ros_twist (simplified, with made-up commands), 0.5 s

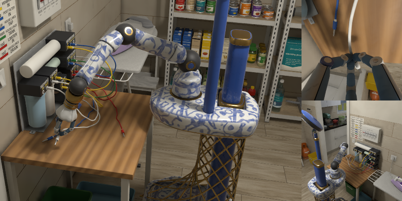R 576 376 97, 37 6 -93, -69 69 -23, 0, tips 0 -7 145, 8 6 145, -7 1 144. Base. Camera -39 1747 1075, 14 -87 -48, -98 -18 4

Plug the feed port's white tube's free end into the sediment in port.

twist: {linear: {x: -0.010, y: -0.052, z: 0.041}, angular: {x: -0.15, y: -0.08, z: 0.70}}
gripper: {position: 0.012}
thumb: {thumb_x: 0.000, thumb_y: 0.003, thumb_z: -0.002}
index: {index_x: -0.005, index_y: -0.004, index_z: -0.004}
middle: {middle_x: 0.004, middle_y: -0.002, middle_z: -0.004}
cmd_vel: {linear: {x: 0.000, y: 0.000}, angular: {z: 0.000}}
